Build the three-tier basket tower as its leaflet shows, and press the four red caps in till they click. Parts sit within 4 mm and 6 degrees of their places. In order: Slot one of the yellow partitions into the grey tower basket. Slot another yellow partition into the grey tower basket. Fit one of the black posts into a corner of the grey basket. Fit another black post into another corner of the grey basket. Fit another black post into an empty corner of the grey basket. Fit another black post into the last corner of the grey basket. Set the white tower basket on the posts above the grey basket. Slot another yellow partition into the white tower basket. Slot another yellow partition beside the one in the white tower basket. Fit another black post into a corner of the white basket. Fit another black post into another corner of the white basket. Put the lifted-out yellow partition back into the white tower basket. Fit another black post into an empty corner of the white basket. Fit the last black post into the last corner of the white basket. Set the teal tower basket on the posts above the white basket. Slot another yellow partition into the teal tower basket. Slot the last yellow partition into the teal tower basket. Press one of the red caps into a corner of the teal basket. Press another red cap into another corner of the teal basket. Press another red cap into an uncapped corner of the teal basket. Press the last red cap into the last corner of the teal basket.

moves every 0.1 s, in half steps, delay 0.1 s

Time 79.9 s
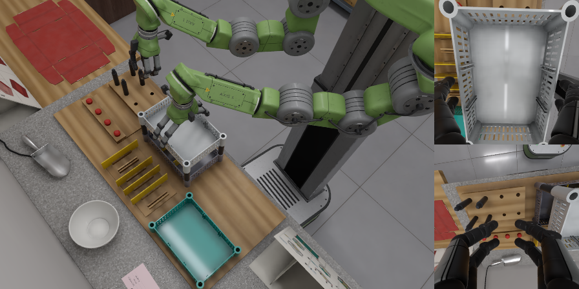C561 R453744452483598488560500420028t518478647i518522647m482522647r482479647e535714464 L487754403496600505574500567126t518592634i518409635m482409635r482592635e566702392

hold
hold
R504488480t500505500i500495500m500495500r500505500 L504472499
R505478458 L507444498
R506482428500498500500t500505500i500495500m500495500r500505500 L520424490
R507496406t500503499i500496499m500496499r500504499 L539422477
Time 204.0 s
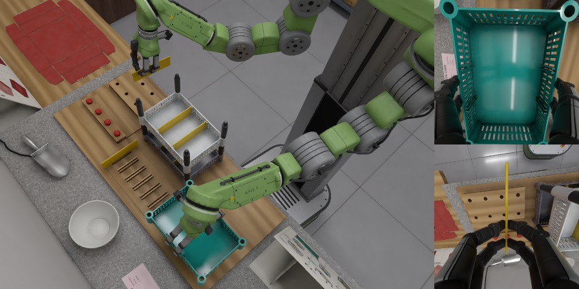C561 R453744452484598488560500420000t519494645i518506646m482505646r482493645e532719464 L500752321495600504575501566126t518582641i518418641m482418641r482583641e572700354

L503390499e484436491
L502388501
L503388503
L503390509
L498406533e486440510
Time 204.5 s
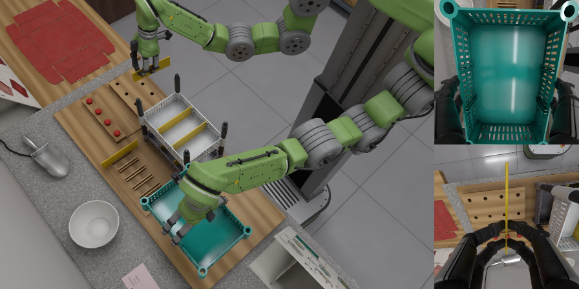C561 R453744452484598488560500420000t519494645i518506646m482505646r482493645e532719464 L500723322495600505575501567126t518582641i518418641m482418641r482583641e570681353

L494432565e486466525
L490462589e489488541
L488486601
L486500607
L486502607
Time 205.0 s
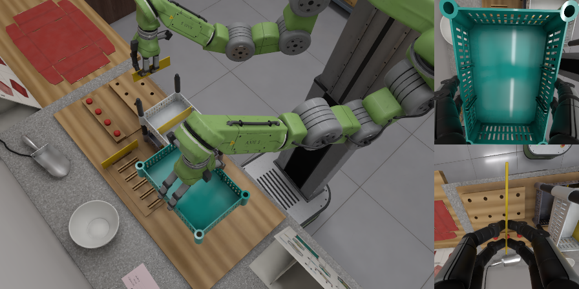C561 R453744452484598488560500420000t519494645i518506646m482505646r482493645e532719464 L496714345495600504575501567126t518582641i518418641m482418641r482583641e569678365

L490502604
L490502604e492504546
L488502603e487510546
L488502603e483512545
L487502605e485504546
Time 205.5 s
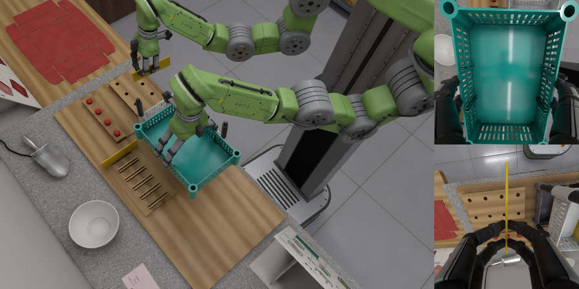C561 R453744452483598488560500420000t519494645i518506646m482505646r482493645e532719464 L492715374495600504575501567126t518582641i518418641m482418641r482583641e567679379

L489502606e485500548
L490502602e483498547
L489504597e483498545
L492510575
L497516547
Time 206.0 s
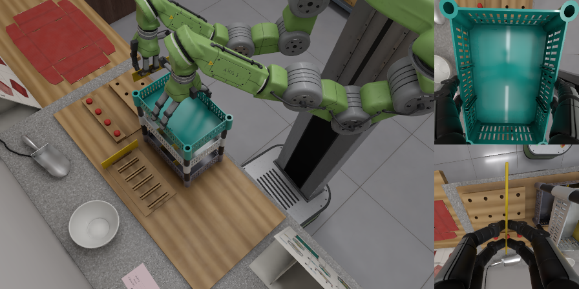C561 R453744452484598488560500420000t519494645i518506646m482505646r482493645e532719464 L488717400496600504575500567126t518582641i518418641m482418641r482583641e564679391

L501514521
hold
Ri500462473m500462470r500539471 L504500499
hold
hold
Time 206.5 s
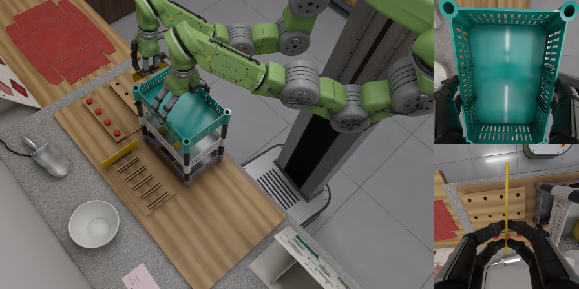C561 R453744452484598488560500420000t519494645i518506646m482505646r482493645e532719464 L487719403495600505575500567126t518582641i518418641m482418641r482583641e564681393

hold
L504498499
L505502497
L505506497
L504508499
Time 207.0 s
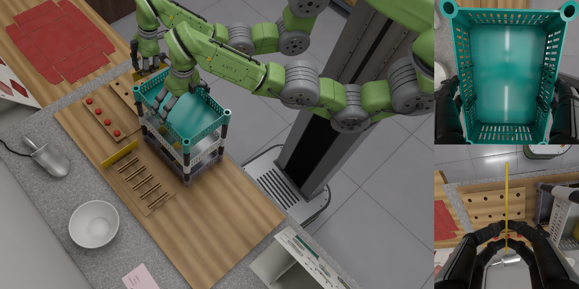C561 R453744452484598488560500420000t519494645i518506646m482505646r482493645e532719464 L487720403495600505575500566126t518582641i518418641m482418641r482583641e564682392

L504510499
L504512499
L504514499
L504512499
L504508499
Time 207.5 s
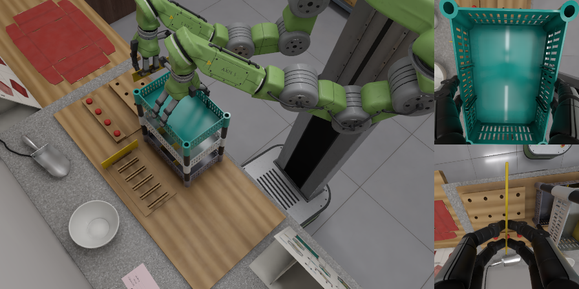C561 R453744452484598488560500420000t519494645i518506646m482505646r482493645e532719464 L487724403495600505575500567126t518582641i518418641m482418641r482583641e564684392

L504504499
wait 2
L504500499t500482506i500530509m500529509r500469509
Lt500493503i500511505m500511505r500489505
L504498499t500501500i500499500m500499500r500501500
Lt500501499i500499499m500499499r500501499
L504498499500500500500t500501499i500499499m500499499r500501499
Lt500502499i500499499m500499499r500501499
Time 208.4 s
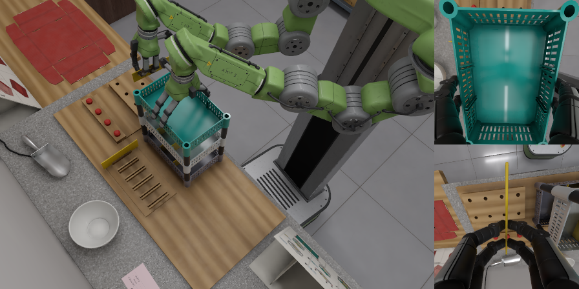C561 R453744452484598488560500420000t519494645i518506646m482505646r482493645e532719464 L487724403495600505575501566126t518585640i518415640m482414639r482586639e564685392

Lt500505496i500495496m500496497r500504497
Lt500506495i500493495m500493495r500506495
Li500495496m500494496r500504497
Lt500502499m500498499
Lt500501500
hold
L505498497
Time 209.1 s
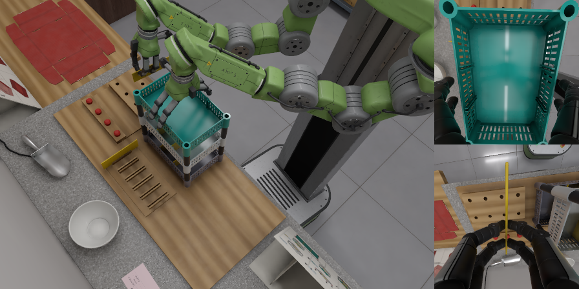C561 R453744452484598488560500420000t519494645i518506646m482505646r482493645e532719464 L487724403495600505575500566126t518591635i518409635m482409636r482591635e564685392

Lm500500499
L504484499
L504460499
L508434496500500506500m500499500e501466498
L514414490500500513500e514466496
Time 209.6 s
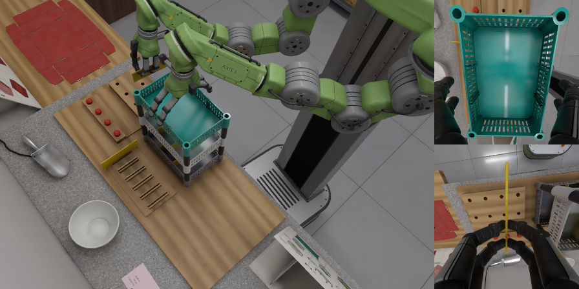C561 R453744452484598488560500420000t519494645i518506646m482505646r482493645e532719464 L488714402492600505575503566126t518591635i518409635m482409635r482591635e565680392

L528414471500500519500e533480488
L549438446500498521500
L563474430497498522500
R504496499499500502500 L567506423496500520500
R503498499 L570530422495498515500
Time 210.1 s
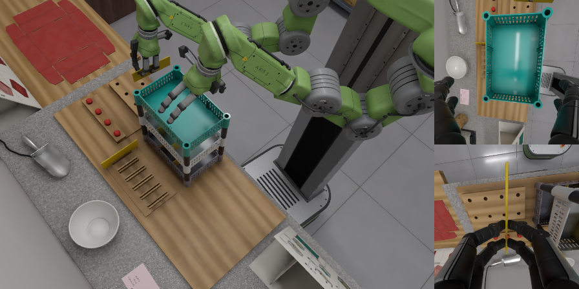C561 R453744452483598488560500420000t519494645i518506646m482505646r482493645e532719464 L499704388473596503572518567126t518591635i518409635m482408635r482591635e581686386

L568540425496498513500
R502498501 L569542430494498513500
L574544434492498510500
L579544437492498510500
L582544440493498508500
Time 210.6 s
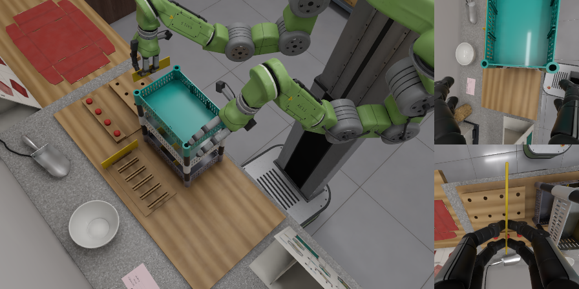C561 R453744452483598487560500420000t519494645i518506646m482505646r482493645e532719464 L518715370460592497568532567126t518591635i518409635m482408635r482591635e601708381

L586544444492498506500
Rt499527482i500462474 L588546449492498504500
L590546456491498503500
L593546461491498501500
L589550464492498498500
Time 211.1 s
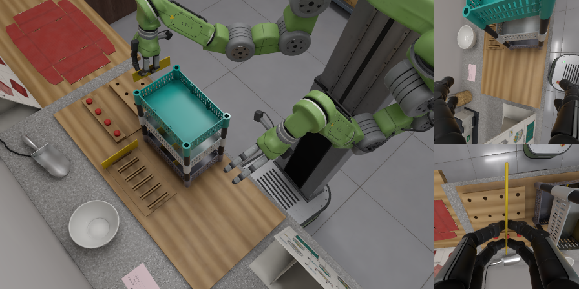C561 R453744452483598488560500420000t518494645i518506646m482505646r482493645e532719464 L541726356454588490564541565126t518591635i518409635m482408635r482591635e623723383

L584556466494496492500
L577568470501496484500
L567578473505498477500
Re500498500 L553584479509500471500e508512507
L537584485514498469500e493504496
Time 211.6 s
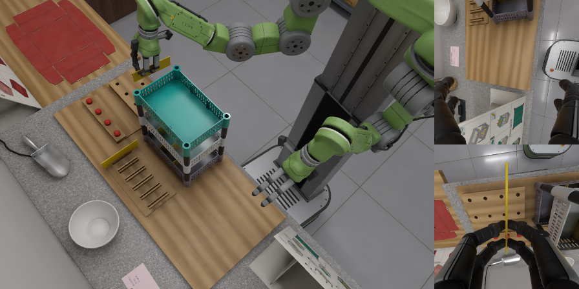C561 R453744452483598488560500420000t518494645i518506646m482505646r482493645e532719464 L561747348471595493570526567126t518591635i518409635m482408635r482591635e635728388

L521578488517498468500
L513570494516500470500
L507558498512500475500
L504540499508498482500
L502522501506500489500
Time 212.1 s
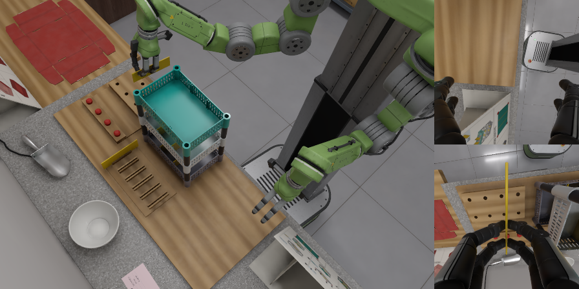C561 R453744452483598488560500420000t518494645i518506646m482505646r482493645e532719464 L563763347494600504572502569126t518591635i518409635m482408635r482591635e629726384

L502508501
hold
hold
hold
hold
L502500501
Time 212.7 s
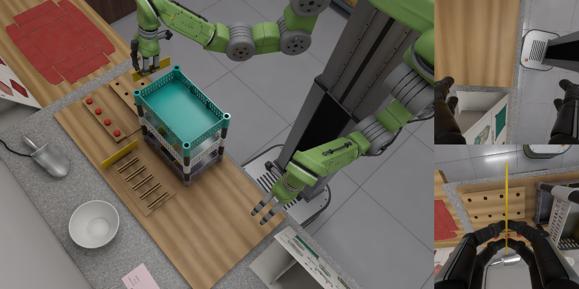C561 R453744452483598488560500420000t518494645i518506646m482505646r482493645e532719464 L563764347495600505572500569126t518591635i518409635m482408635r482591635e628726384

L500500500
hold
L502500501
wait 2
B500499501
B499495504
B497489508
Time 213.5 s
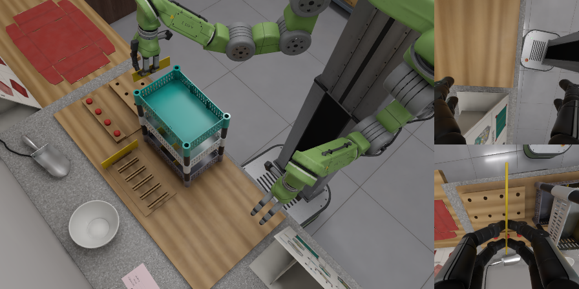C561 R453744452483598488560500420000t518494645i518506646m482505646r482493645e532719464 L563764348495600505572500569126t518591635i518409635m482408635r482591635e628726384

B496483513
B495478517
B494473521
B492468524
B491463528
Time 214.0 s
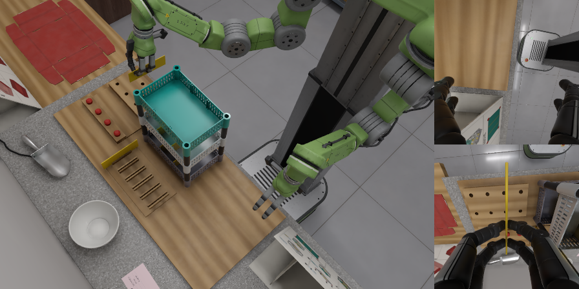C561 R447744452484598487566500424000t518494645i518506646m482505646r482493645e525719470 L565764356495600505567500574126t518591635i518409635m482408635r482591635e626726398

B491458532
B490454536
B489450538
B489447540
B488443543
